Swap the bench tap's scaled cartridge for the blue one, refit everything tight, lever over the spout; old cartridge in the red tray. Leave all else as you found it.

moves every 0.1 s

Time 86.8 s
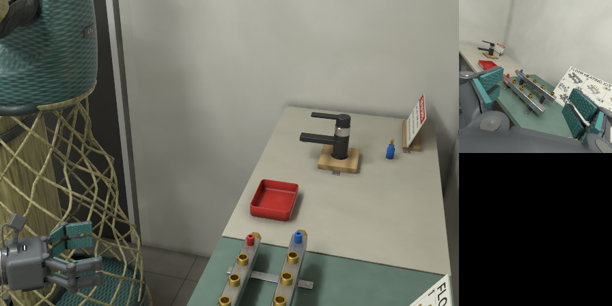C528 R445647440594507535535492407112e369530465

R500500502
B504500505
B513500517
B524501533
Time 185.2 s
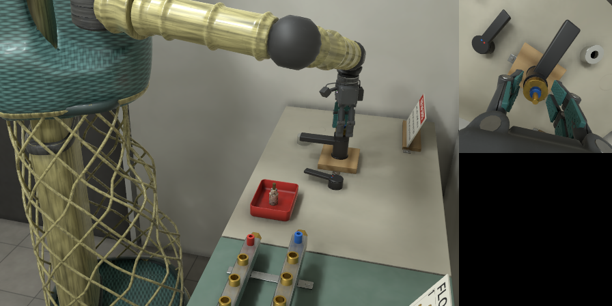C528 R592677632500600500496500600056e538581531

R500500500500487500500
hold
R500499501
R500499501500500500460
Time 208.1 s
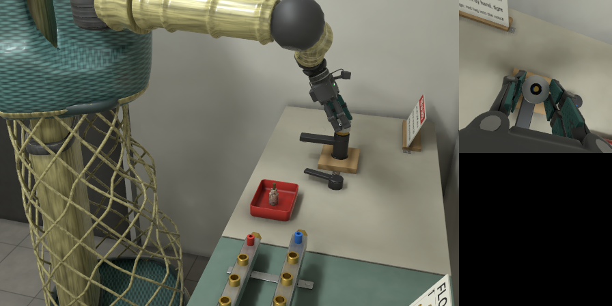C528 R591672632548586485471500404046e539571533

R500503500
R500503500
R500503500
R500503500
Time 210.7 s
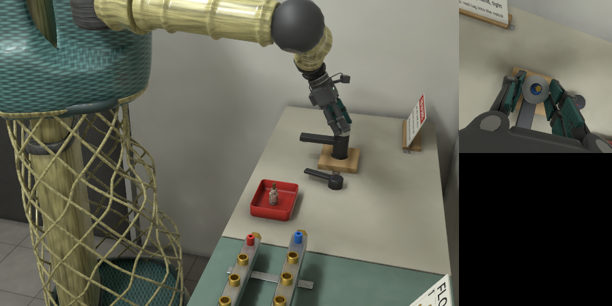C528 R591675632549586485471500404046e540573534

R502503499
R502503498
R501503498
R501503497
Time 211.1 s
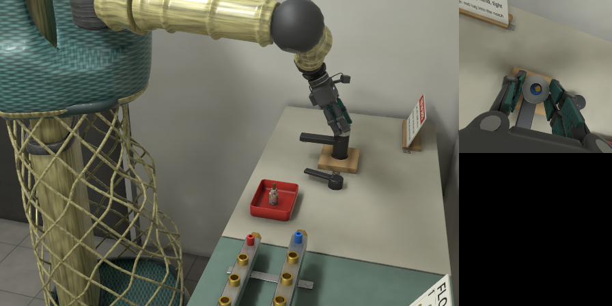C528 R591675632548586486472500404046e540573534

hold
R500504497
R499504497
R499503498
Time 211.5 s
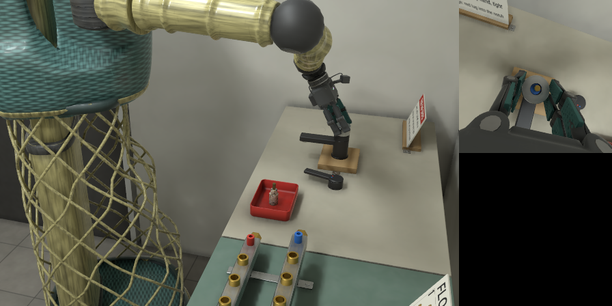C528 R591675632549586486472500404046e539573533

R499503498
R498504499
hold
R498503500
R498503501
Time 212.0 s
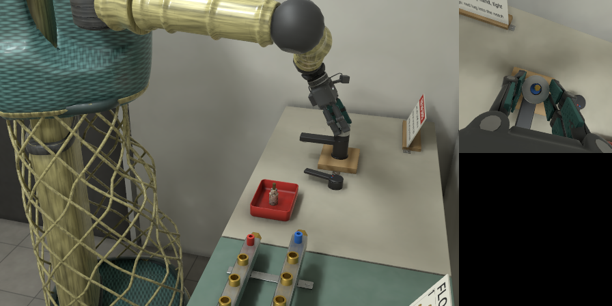C528 R591675632549586486472500404046e540573534

R498504501
R499504501
R500503502
R500503503
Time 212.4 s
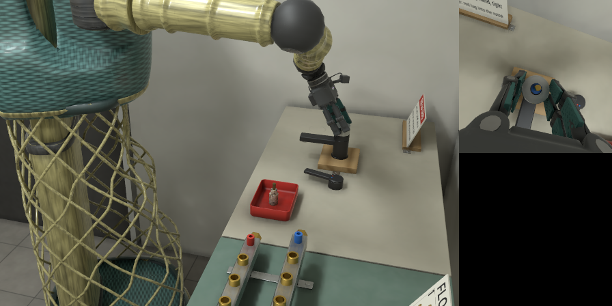C528 R591675632549586485471500404046e540573534

R501503502
R502503502
hold
R503503501
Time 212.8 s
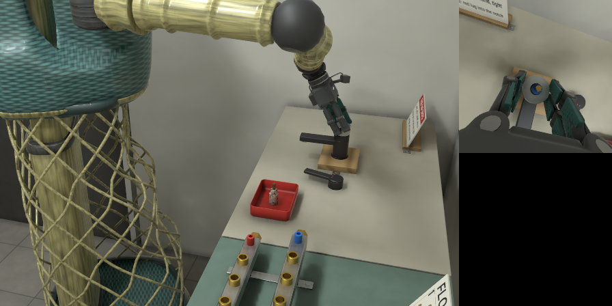C528 R591675632548586485471499404046e540573535

R504503501
hold
R504503500
R505503499
R503503499
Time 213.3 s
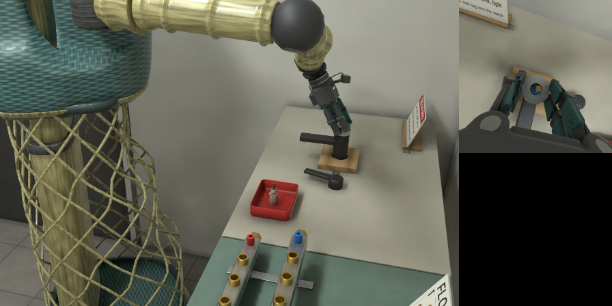C528 R591675632548587485471499404046e540573535

R502503499500501499500
R500503499500502499500
R499503499
R499503499
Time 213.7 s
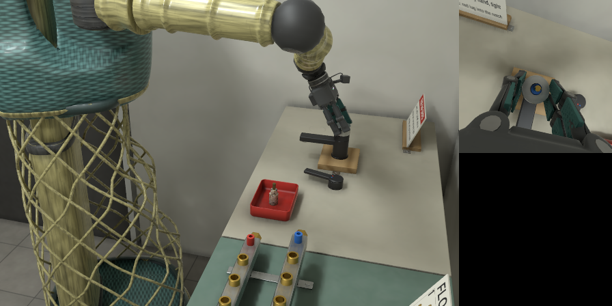C528 R591675632549586485470500405046e540573535

R498503499
hold
R499504500
R499503499
R499503498
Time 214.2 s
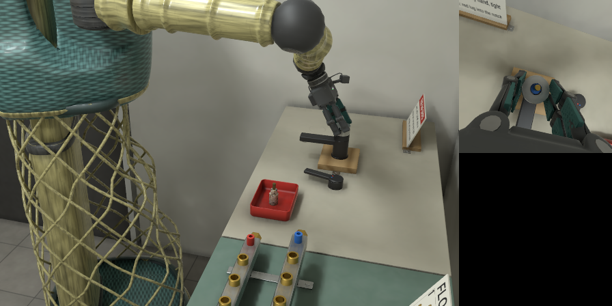C528 R591675632549586485470500405046e540573534

R499503497
R498503497
R497503496
R497504496
hold
R498503498
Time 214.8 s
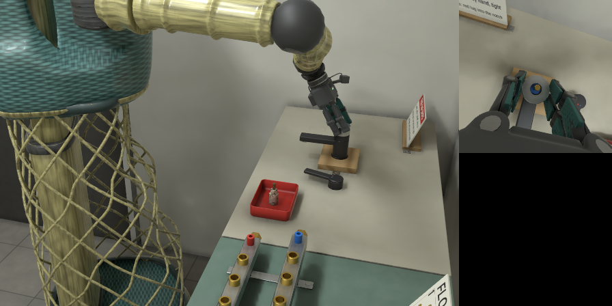C528 R591675632549586485470501405046e540573534

R499504499500500501500
R500503500500500500500
R500502500500500500500
R501501501
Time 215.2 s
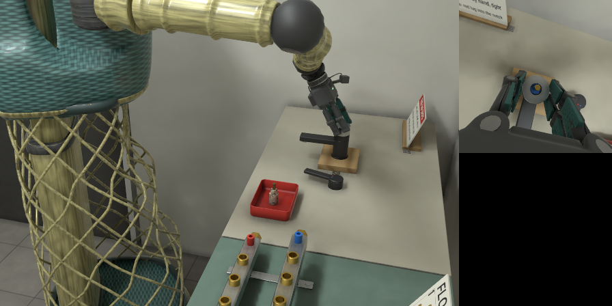C528 R591675632549586485470501405046e540573534

R501500501
R501501501500499500500
hold
R503502504
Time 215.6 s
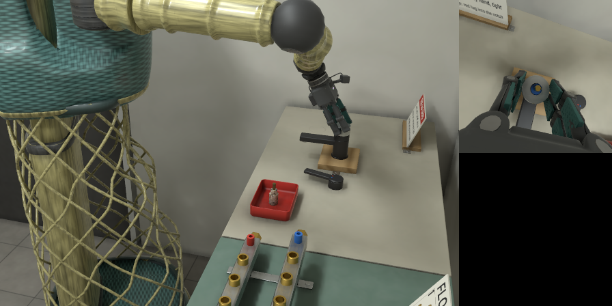C528 R591675632549586485471501404046e540573534

R504502503
R503502502
R503503500
R502503500500500500500
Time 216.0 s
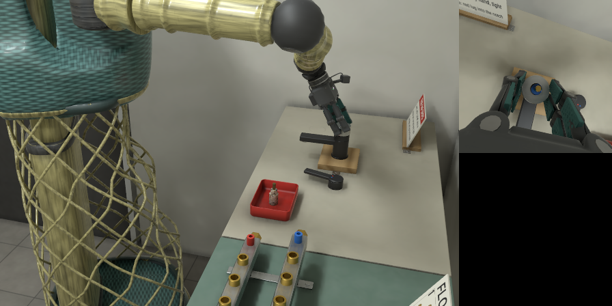C528 R591675632549586485471500404046e540573535

R501504500
R501504500499501501500
R498503500
R497502500
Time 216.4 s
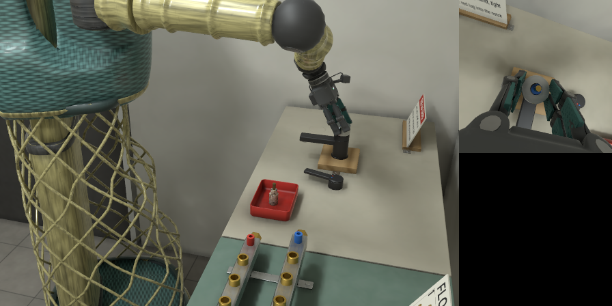C528 R591675632548586484470499405046e540573535

R498500501
R497500501
R497501502
R496502503
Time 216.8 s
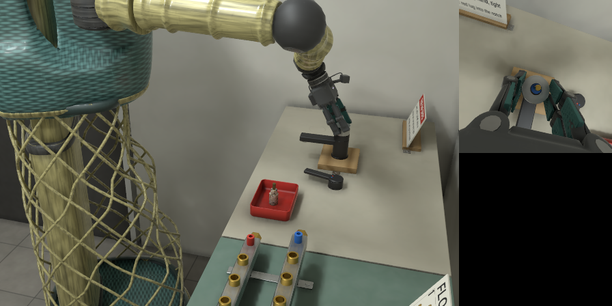C528 R591675632548586484470499405046e540573535

hold
R495502504
R495503505
R495503506
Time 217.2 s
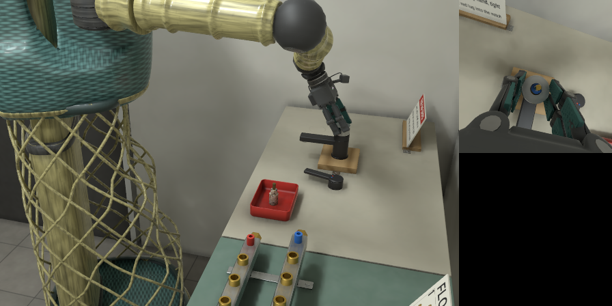C528 R591675632549586483469499405046e540573536

R496503505
R497502503
R499502502501500501500
R500502500501501501500
R501502499500501501500
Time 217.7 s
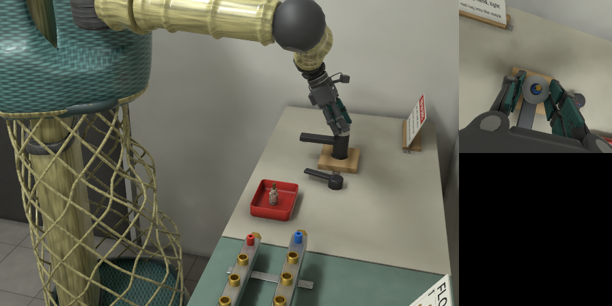C528 R591675632548586483469499405046e540573536

R501503499500501501500
R501503499
hold
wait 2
R501503500
